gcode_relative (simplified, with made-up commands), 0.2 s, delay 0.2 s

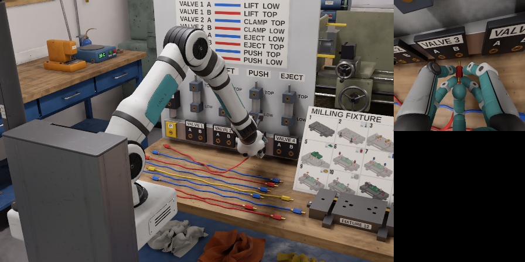R 756 -90 71, 71 14 -69, -57 -45 -69, 21, tips 0 -25 147, 23 -7 147, 6 8 145, 12 -17 93, -10 -4 145. Base. Camera -719 -664 799, 81 45 -38, 47 -88 -3

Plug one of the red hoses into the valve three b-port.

G91 G1 X0.0 Y0.0 Z0.0 A0.0 B0.0 C0.0 S5.8
